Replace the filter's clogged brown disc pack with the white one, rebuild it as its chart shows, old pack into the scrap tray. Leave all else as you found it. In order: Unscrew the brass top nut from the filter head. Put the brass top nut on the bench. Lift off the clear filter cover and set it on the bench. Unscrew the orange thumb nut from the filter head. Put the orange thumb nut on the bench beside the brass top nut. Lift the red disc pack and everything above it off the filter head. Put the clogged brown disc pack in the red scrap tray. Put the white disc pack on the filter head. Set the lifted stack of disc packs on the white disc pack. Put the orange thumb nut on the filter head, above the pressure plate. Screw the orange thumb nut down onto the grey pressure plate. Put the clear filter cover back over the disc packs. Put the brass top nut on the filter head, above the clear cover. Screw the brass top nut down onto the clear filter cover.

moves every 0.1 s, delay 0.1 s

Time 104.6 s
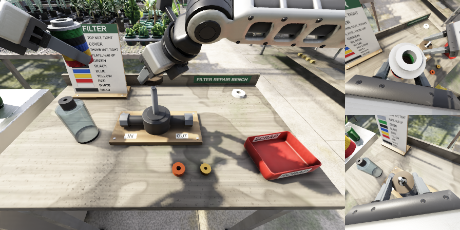C544 R483549341450571550571500570053e581513300 L446536336550571549570500429054e372524261 E500543

R512464496
R527479492500502500500
R540494489500503500500
R546506486500504500500
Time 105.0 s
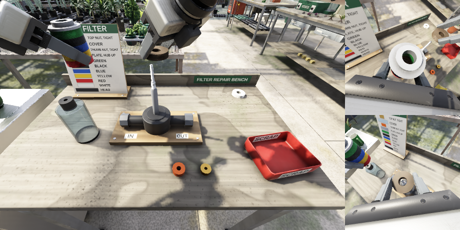C544 R489534339451571551572500569053e585507296 L446536336550571549570500429054e372524261 E500543

R548515486500504500500e542512474
R547520486500503500500e541516471
R546523486500503499500e539519469 L500499500
R545524486500504499500e536520466
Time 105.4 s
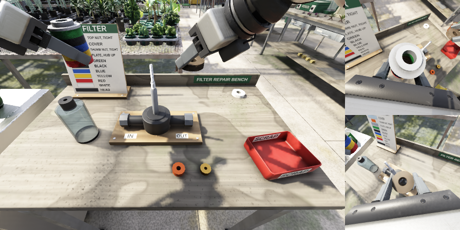C544 R509539333454570554576500565053e603513284 L446536336550571549570500429054e372524261 E500543

R544525487499504500500e534522462
R543527487499503500500e530523459
R543528487500503500500
R543529487500503500500
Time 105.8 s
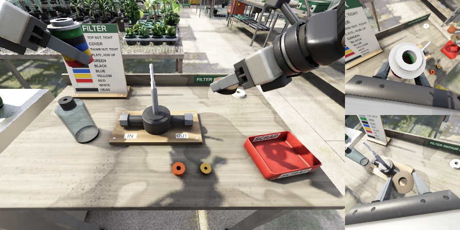C544 R529550327457571556579500561053e618523267 L446536336550571549570500429054e372524261 E500543

R542530487499504499500
R541530488500504499500
R540531488500503500500
R540533488500503500500
